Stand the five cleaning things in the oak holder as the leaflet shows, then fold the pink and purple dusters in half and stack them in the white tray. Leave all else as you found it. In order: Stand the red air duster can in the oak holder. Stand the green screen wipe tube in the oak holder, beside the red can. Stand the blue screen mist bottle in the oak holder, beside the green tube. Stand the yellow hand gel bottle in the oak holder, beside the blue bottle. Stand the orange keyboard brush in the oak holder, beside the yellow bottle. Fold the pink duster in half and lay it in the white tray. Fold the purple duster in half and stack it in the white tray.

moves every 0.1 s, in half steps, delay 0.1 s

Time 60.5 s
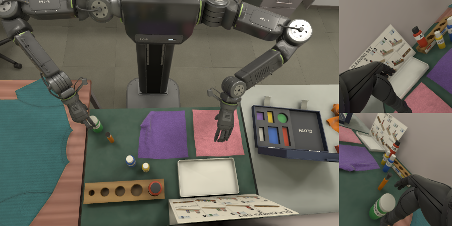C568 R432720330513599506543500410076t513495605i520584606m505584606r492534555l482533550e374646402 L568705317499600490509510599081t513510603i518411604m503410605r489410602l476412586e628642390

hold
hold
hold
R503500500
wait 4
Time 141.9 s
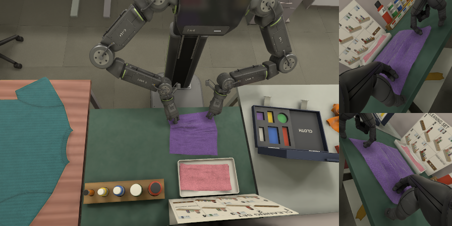C568 R527754350499600503548503412046t513512604i520568605m504572605r492533556l482533550e447682385 L577755357501600504525496597043t513488604i519432605m505432605r492466555l482467550e654696402

R500506575m501491500 L505504561i501503500m500503500
R500506572m501489500 L507504562m500505500e514500523
R499506552i500498500m501488500 L506504545i500504500m500507500
R499506531m501487499 Lm500508500
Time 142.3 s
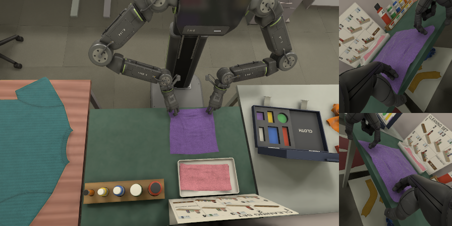C568 R527754362499600502547502412045t513512604i520567605m505573605r492533556l482533550e445684391 L578754366501600503525496597045t513488604i520432605m505429605r492466555l482467550e656696407

Rm501487499 Lm500508500
Lm500509500
Rm501488499 Li500502500m500510500
Rm500489499
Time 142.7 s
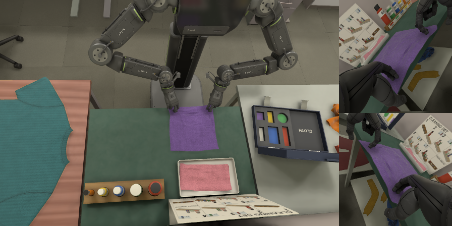C568 R527754364499600503548503412043t513512604i520566605m506568605r492533556l482533550e445684391 L578754367501600503525496597043t513488604i520434605m505430605r492466555l482467550e656696407

L501504508m500511499
Ri500500501 Li500499500
Ri500501500 Li500498500m500511499
hold
